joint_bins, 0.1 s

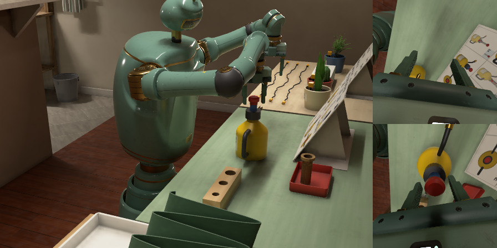R joints 110 12 -77 104 -125 127 -71, 416 3 220, 1 1 -100, 87 50 1, 58. L joints 121 60 -81 120 163 -137 -140, 413 271 261, 0 1 -100, 97 25 0, 74. Torso joints 238. Base. Camera 800 -1543 743, -36 86 -36, 92 39 -1

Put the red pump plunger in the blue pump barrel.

129 128 128 127 129 128 127 135 128 128 128 128 128 128 128 171 128 128 128 128
